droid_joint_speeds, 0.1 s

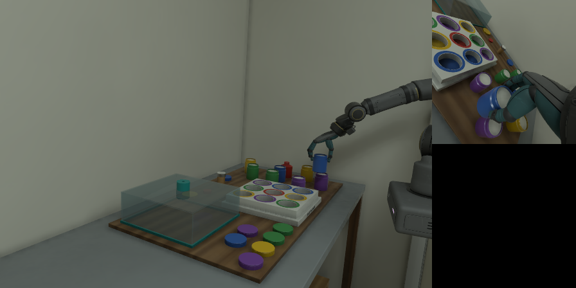R joints 112 49 93 131 -67 30 18, 416 -140 151, 0 0 -100, 100 5 0, 46, tips 13 10 104, 18 69 105, 3 68 105. Torso joints 529. Base. Camera 312 1167 420, 38 -91 -18, -92 -39 4

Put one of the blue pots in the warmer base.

[-0.70, -0.70, -0.12, 0.12, -0.23, -0.37, 1.07, 0.61, 0.000, 0.000, 0.000, 0.000, 0.000, 0.000, 0.000, 0.000, 0.000, -0.001, 0.000, 0.000, 0.00]
